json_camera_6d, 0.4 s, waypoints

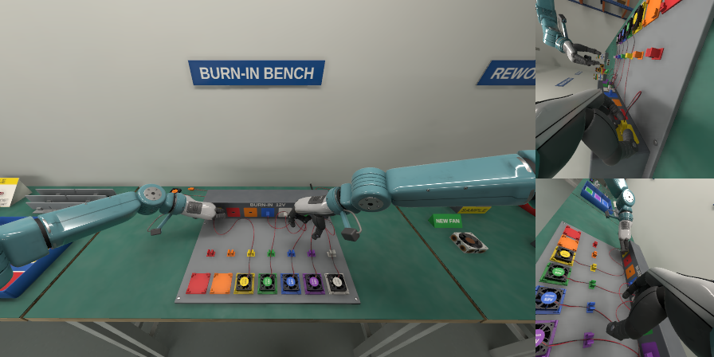R 102 145 509, -3 79 61, -82 -37 44, 34, tips 15 13 124, 15 80 125, 6 44 74. L -184 133 643, 20 31 93, -98 -1 21, 7, tips 18 -32 106, 18 -63 108, 7 -43 73. Base. Head 0 37. Camera 519, 0 -80 -60
{"right": {"position": [0.102, 0.145, 0.509], "rotation": [-0.577, 0.487, -0.656, -0.816, -0.372, 0.442], "gripper": 0.034, "thumb": [0.015, 0.013, 0.124], "index": [0.015, 0.080, 0.125], "middle": [0.006, 0.044, 0.074]}, "left": {"position": [-0.184, 0.133, 0.643], "rotation": [-0.078, 0.952, -0.296, -0.977, -0.015, 0.211], "gripper": 0.007, "thumb": [0.018, -0.032, 0.106], "index": [0.018, -0.063, 0.108], "middle": [0.007, -0.043, 0.073]}, "base": [0.000, 0.000, 0.000], "head": [0.002, 0.643]}

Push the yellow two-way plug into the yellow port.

{"right": {"position": [0.102, 0.145, 0.509], "rotation": [-0.577, 0.487, -0.656, -0.816, -0.372, 0.442], "gripper": 0.034, "thumb": [0.015, 0.014, 0.124], "index": [0.015, 0.080, 0.125], "middle": [0.006, 0.044, 0.073]}, "left": {"position": [-0.186, 0.141, 0.627], "rotation": [0.044, 0.953, -0.298, -0.997, 0.063, 0.054], "gripper": 0.007, "thumb": [0.018, -0.031, 0.107], "index": [0.018, -0.063, 0.108], "middle": [0.007, -0.044, 0.073]}, "base": [0.000, 0.000, 0.000], "head": [0.002, 0.643]}
